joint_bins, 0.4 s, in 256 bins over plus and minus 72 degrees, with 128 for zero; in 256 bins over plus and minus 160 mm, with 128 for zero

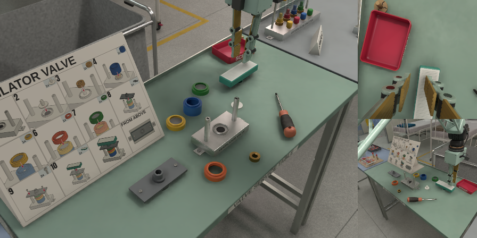R joints -9 56 70 -1 54 100, 995 147 79, 1 -1 -100, -100 1 -1, 34. Torso joints 156. Camera 379 1066 736, 53 -54 -66, -71 -70 0

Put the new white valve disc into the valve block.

119 122 142 128 120 137 49 128
